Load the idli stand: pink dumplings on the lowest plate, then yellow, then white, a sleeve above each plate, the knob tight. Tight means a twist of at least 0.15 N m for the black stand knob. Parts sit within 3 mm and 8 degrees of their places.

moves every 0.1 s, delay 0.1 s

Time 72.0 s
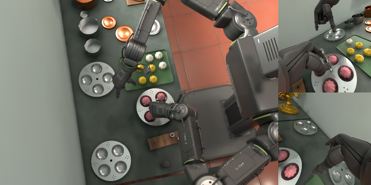C574 R482818335517596478420501441056t512492604i513585605m505536562r492534555l482533550e525762423 L516829328499591541600500502006t513475605i513449606m505463558r492465551l482466546e552766240

R470523441498504500500 L502525500t500497499i500503499
R470524442498504500500 L502515499t500499500i500501500
R470525442498504500500e485521432 Lt501500500i500499500
R470526443499504501500 Lt501501500i500499500
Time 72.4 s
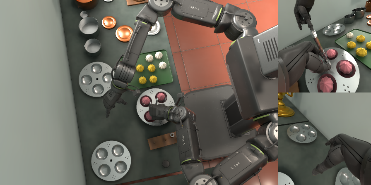C574 R472825316517596476417501444056t512492604i513585605m505536562r492534555l482533550e518767403 L517837328499591541600500502007t513475605i513448606m505463558r492465551l482466546e552771241

R471527444499504501500 L501498499t501502500i500498500
R471531445499504501500 L500493494t500503500i500497500
R473534449498504501500 L497486486499499500500i500498500
R480534460 L492483470499496500500t499507500i499493500m500500502r500500502l500500501
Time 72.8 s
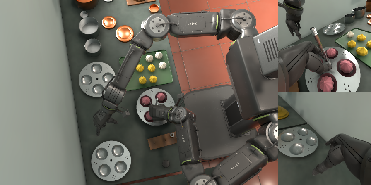C574 R462834298517595475415501447056t512492604i513585605m505536562r492534555l482533550e517777379 L516837327499591541600500502011t513478605i513446606m505463558r492465551l482466546e553769240

R487531473499502501500 L486484456498492499500t499511500i499488500r500501502e523481475
R494523486 L481488445498489499500t500515500i500484500r500501504l500500502e528482471
L477493440498488499500t500517500i500483500m500500502r500501502
L474497438497487499500t500518500i500483500m500500503r500500502
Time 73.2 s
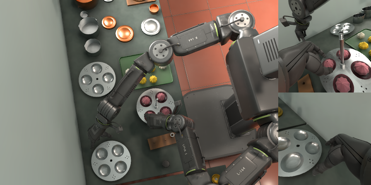C574 R457844289516595474415500448056t512492604i513585605m505536562r492534555l482533550e522786365 L512832313496592539599500510031t513491605i513431606m505463560r492467554l482466548e561764231

L472500437497486499500t500514499i500486499l500500501
R502500502 L471503437497486499500t500508499e521496484
L470504438497486500500e516497489
L469505438497486500500l500501501e512497492
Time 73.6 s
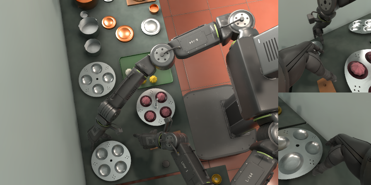C574 R457845289516595473414500448056t512492604i513585605m505536562r492534555l482533550e522786365 L502832293492593536597499525056t513507604i513415605m505463562r492466555l482466549e569763224

L468506439496486500500
L467507439496486499500
L467509440496486499500
L467513442497487499500
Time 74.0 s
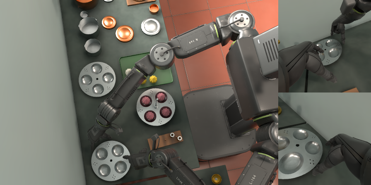C574 R457845289515595473414500449056t512492604i513585605m505536562r492534555l482533550e522786365 L491835273488594531592499539056t513508604i513414605m505463562r492466555l482467550e571763223

L468518445497488500500
L475522457498491500500e490520505
L483524471
L491518485
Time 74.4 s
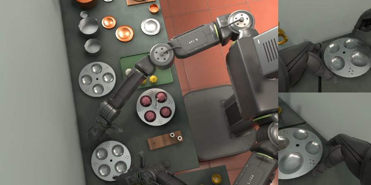C574 R457845289515595473414500449056t512492604i513585605m505536562r492534555l482533550e522786365 L481841256485595527586499550056t513508604i513414605m505463562r492466555l482467550e569767224

hold
hold
hold
L501500501
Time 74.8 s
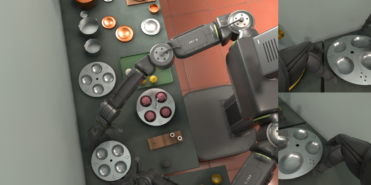C574 R457845289515595473414500449056t512492604i513585605m505536562r492534555l482533550e522786365 L479844253484595527586500551056t513508604i513414605m505463562r492466555l482467550e569769224

hold
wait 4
R503498503 L500498502
R503498504
hold
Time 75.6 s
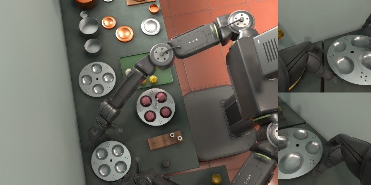C574 R457845289516595474414500448056t512492604i513585605m505536562r492534555l482533550e521786366 L479844253484595527586500551056t513508604i513414605m505463562r492466555l482467550e568769224

hold
R502499502
hold
hold
R502506501t500497499i500503499 L501506503t500503499i500497499
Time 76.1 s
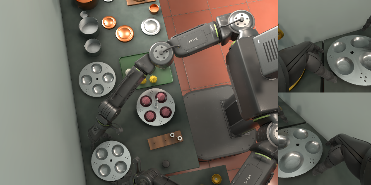C574 R457845290516595473414500449056t512492604i513585605m505536562r492534555l482533550e521786367 L479844253484595527586500551056t513508604i513414605m505463562r492466555l482467550e568769224

R502512501i500504499 L501513503
R503518500 L501519503
R503519500 L500519503
R504514498 L499514505
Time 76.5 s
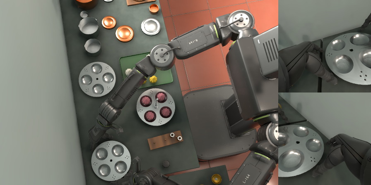C574 R458849289516595473414500448060t512490603i513589604m505536562r492534555l482533550e523789364 L479849254484595527586500551060t512510603i513412604m505463562r492466555l482467550e567773225

R505507497 L498508506
R506502495 L497502508
R507500495t501500500 L497500508
hold
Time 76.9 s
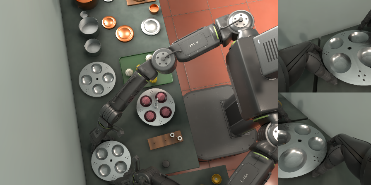C574 R459851288516595473414500448061t512489603i512589604m505536562r492534555l482533550e524790362 L478851255484595527586500551061t512511603i512411604m505463562r492466555l482467550e566774226

L499500504
hold
Rt502509502 Lt502495502i502503501
Rt502511502 Lt502495502i502505502
hold
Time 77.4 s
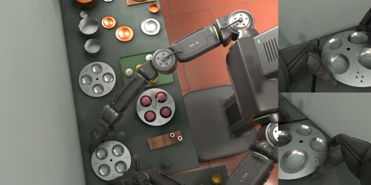C574 R459851287516595474414500449061t511489603i511590603m505536562r492534555l482533550e524790362 L478851256484595527586500552061t511510603i511411604m505463562r492466555l482467550e565774227

Lt502500500i502509502
Rt502509501 Li502505502
R502501499499500500500
Li501509501
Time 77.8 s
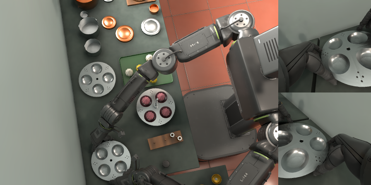C574 R459851287516595474414500449058t511493604i511591603m505536562r492534555l482533550e524790361 L478851256484595527586500552061t511511603i511412604m505463562r492466555l482467550e565774227

Li502504502
Li502506501
Li502509502
L500500503500500500500i502505501
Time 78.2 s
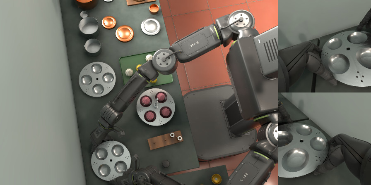C574 R459851287517595474414501449057t510494604i511592603m505536562r492534555l482533550e524790361 L478851256484595526586500552061t511511603i510413604m505463562r492466555l482467550e565774227

R501501499 Li502505501
hold
Rt502505501i501495502
R502501499t503507502i501493503m500500498r500500498l501500498
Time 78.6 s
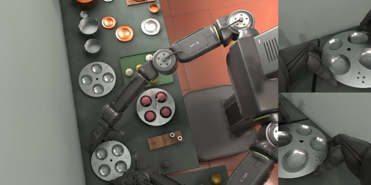C574 R459851287517595474414501448057t510494604i512592603m505536562r492534555l482533550e524790361 L478851256484595526585500552061t511512602i510415605m505463562r492466555l482467550e565774227

hold
Rm501500497r499500497l501500498
Rl500500498 Lt502492502i503503501
R503500500 L501500503t502491503i503504502m500500498r500500498l500500499
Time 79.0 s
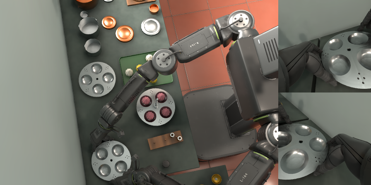C574 R459851287516595474414501449056t510493604i511588604m505536559r492534553l483533548e524790361 L478851255483595526585500552061t511512602i510415605m505463562r492466555l482467550e565774227

R503496500m500501498r500500499l500501499 L501496503m500500497l501500498
R504491500 L501490504500501500500r500500498
R506480503500501501500e490490517 L503480506500502500500m500500497r500500498l500500498e501487499
R509470507500502501500 L505470509
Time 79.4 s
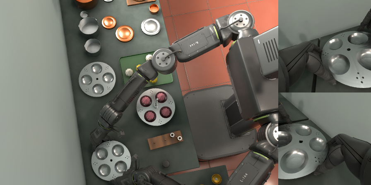C574 R459850287516595474414500449056t509494604i511588604m506537557r491534552l482534547e523789364 L478850256484595526585500552058t510509603i510414604m505463559r492466553l483467548e566773226

R516459514500503500500 L510460515500504500500
R522453521499505500500 L514454521500506500500
R528451528499506500500 L518451527500507500500r499499499l500499499e511474494
R533451532499507500500 L521451531500508500500e511474495
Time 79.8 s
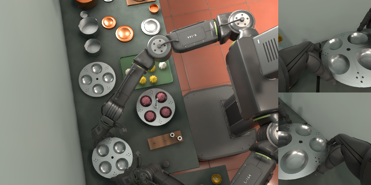C574 R463838292514595473412500452055t508495604i511588604m506537557r492534551l482534547e517779379 L481838259485595527587500549058t510509604i510413604m505463558r492466552l482467547e569766224

R536453536500507499500 L524453534500508500500e511474496
R538455538500507499500 L526455537500508500500
R539458540500507499500e505466551 L528458539500508500500
R540461541500506499500 L530460540500508500500
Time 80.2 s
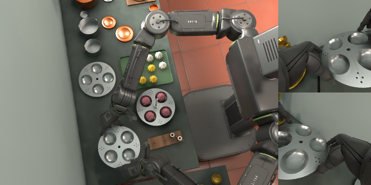C574 R472825301512595472409499459055t508495604i511588604m506537557r492534551l482534547e516769393 L487825268486595528590501543058t509509604i510414604m505463558r491466551l482466546e572760223

R541463542500506499500 L531463542500508500500
R542465543500507499500 L532465543500508499500
R543468544500507499500 L532468544500508499500
R544470545500507499500e519483545 L533470545500508500500
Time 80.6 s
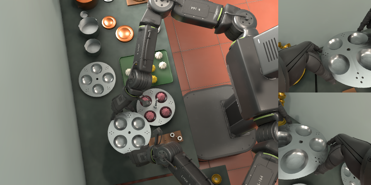C574 R484813315510595471406499466055t508495604i511588604m506537557r492534551l482534547e520761409 L496813280489595528594501535058t509509604i510414604m505463558r491466551l482466546e575754222

R545474546500507499500e522484545 L534473546500508500500
R546476547500507500500e525486545 L535477547500508500500
R546481548501506500500 L536481548500508500500e489481514
R546487547501506499500 L536487548500508500500e485482518
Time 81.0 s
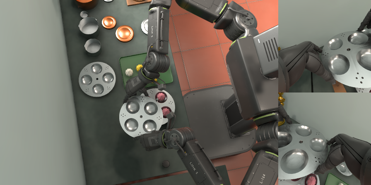C574 R499804331507595469403499475055t508495604i511588604m506537557r492534551l482534547e529755428 L508804296491595529596501527058t509509603i510414604m505463558r491466551l482466546e573747226

R541497543501505499500 L533496544500507500500e482487519
R535506536500504499500 L529505538e481492517
R524511524 L521511527501503499500
R515512513 L513512516
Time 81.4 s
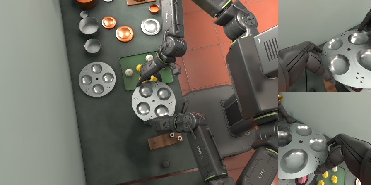C574 R511803345505595469402499481055t508495604i511588604m506537557r492534551l482534547e537756440 L518803309493595529598501521058t509509603i510414604m505463558r491466551l482466546e567744231

R508509505 L506509508
hold
hold
L502500502
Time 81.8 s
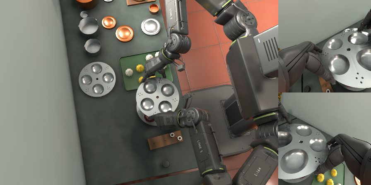C574 R513806348506595469402500481055t508495604i510588604m506537557r492534551l482534547e538758441 L520806311494595530598500520058t509509603i510414604m505463558r491466551l482466546e566745232

hold
hold
R501503497 L501502501
R501507497 L500506500
R501510497 L500509500
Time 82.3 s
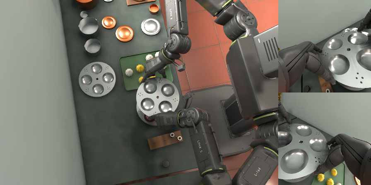C574 R513807347506595469402500481055t508495604i510588604m506537557r492534551l482534547e538758441 L520807311494595530598500520058t509509603i510414604m505463558r491466551l482466546e566745232

R501511498 L501511500
R502511498 L501511501
R502510498 L502510501499501500500
R502507498 L502507502
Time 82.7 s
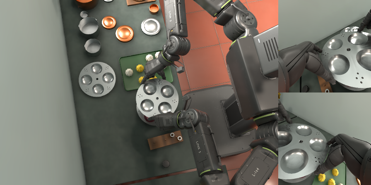C574 R513811347506595469402500481055t508495604i510588604m506537557r492534551l482534547e537760441 L520810311494595530598500520058t509509603i510414604m505463558r491466551l482466546e564748232

hold
hold
L501500501
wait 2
R500508498500497499500 L503508502500497500500
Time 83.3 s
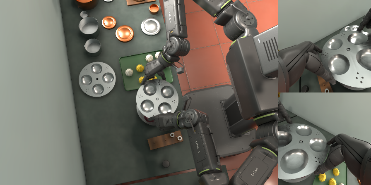C574 R513812347506595469402500481055t508495604i510588604m506537557r492534551l482534547e537761441 L520811311494595529598500520058t509509603i510414604m505463558r491466551l482466546e564748232

R498517498500494499500 L505517502500494500500
R495531497500489500500 L508530503500490500500e482516511
R492540496500486500500 L510540504500487500500e476517519
R492546496499484500500 L511546505500485500500e471517527
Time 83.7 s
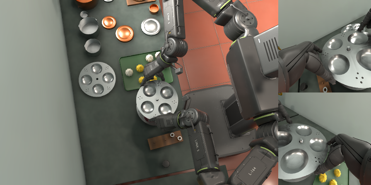C574 R512818347509595470403501474055t508495604i510588604m506537557r492534551l482534547e537765441 L521818311493595529596499527058t509509603i510414604m505463558r491466551l482466546e560752235

R492546495499484500500 L511546506500485501500e470515530
R495538496499488500500 L509538505500488501500e475511527
R498528498500492501500 L506527503e483507521
R499516502t505504501m500499501 L505515497e494503507
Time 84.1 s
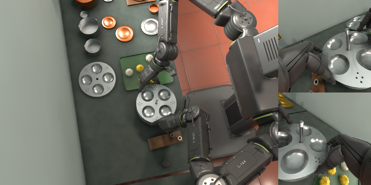C574 R509831346514595471408501460055t508495604i510588604m506537557r492534551l482534547e536770440 L524831313488595527591499541058t509509603i510414604m505463558r491466551l482466546e552756243

R498508507t504500501i502498501m500499504r500500502l500500501 L506508492e501500498
R496503511t504497500m500500505r500500504 L508504488
R495500514l500500501 L508501486i501504501
R493496517499498499500l500500501 L506494483t500502499i500496499m500500505r500501505l501501504
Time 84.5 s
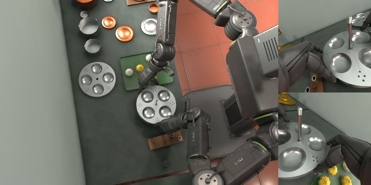C574 R508835348514595472409500458055t512494604i512586605m506536561r492534554l482534548e538771442 L526834310487595527590500543051t512505605i513419606m505463558r491466551l482466546e553757242

R493492520498496498500t500503500i500497500r500500501l500499502 L502488479501502500500t500500499i500499499
R492493527495491496500t500509500i500492500 L492483469504505501500t500494499i500505499
R491496534493486495500t500512500i500489500 L483482458507509502500t500488500i500511500l500500501e559501446
R489499539491483495500t500511500i500492499 L477484448509512503500t500488500i500511500e576517437
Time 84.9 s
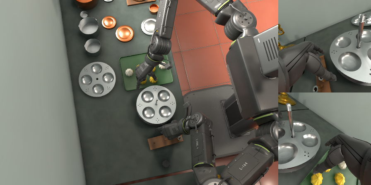C574 R506833356518594470412502452046t513499605i512579606m506537562r492534556l482533549e544769449 L525831303488595530592499540046t513501604i513422605m505463562r491467556l482467550e563754231

R488501539490483495500t500511500i500491500 L476486442509513504500t500488500i500512500e581528443
R489506531491486497500t500504500i500497500r500500499 L480484439509514504500t500488500i500511500e581528454
R493512522493490498500t500504500i500496500m500500498r500500498l501500499 L485481439509513505500t500497500i500504500e574523468
R496511513i500497500m500499500r500499500l501500501 L490480448507509504500t500497500i500504500m500500499r500499498l500500499e560516478
